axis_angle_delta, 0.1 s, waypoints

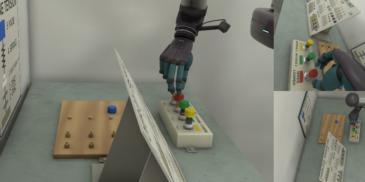R 345 0 98, 0 0 -100, 46 89 -1, 33, tips 15 22 124, 24 70 125, 6 71 125, -10 40 65, -22 40 58. Base. Camera 511 1062 423, -4 -95 -30, -100 3 5

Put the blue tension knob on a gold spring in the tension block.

position: 7.9 -2.2 1.0; rotation: 0.00 0.00 1.00 36.6; gripper: 3.4; thumb: 0.0 0.0 0.0; index: 0.0 0.0 0.0; middle: 0.0 0.0 0.0; ring: 0.0 0.0 0.0; little: 0.1 -0.1 0.2
base: 0.0 0.0 0.0
